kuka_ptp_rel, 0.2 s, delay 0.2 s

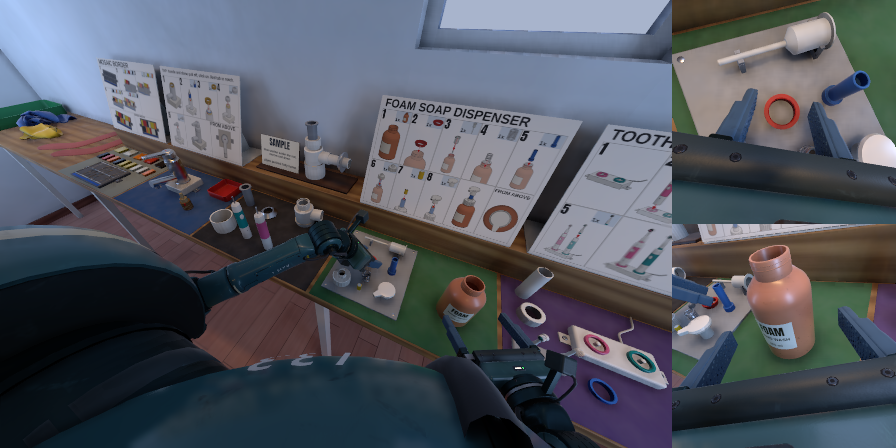R joints -24 22 -12 126 -149 23 -17, 408 -137 79, 85 46 -27, 48 -88 1, 110. L joints 19 33 -36 107 -147 59 8, 503 127 36, 56 -37 -74, -55 -84 1, 56. Torso joints 438. Base. Camera 103 37 548, 64 32 -69, 45 -89 0

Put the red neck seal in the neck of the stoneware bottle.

L: PTP_REL {A1 -0.04, A2 -0.05, A3 -0.04, A4 -0.18, A5 -0.04, A6 -0.18, A7 -0.07}
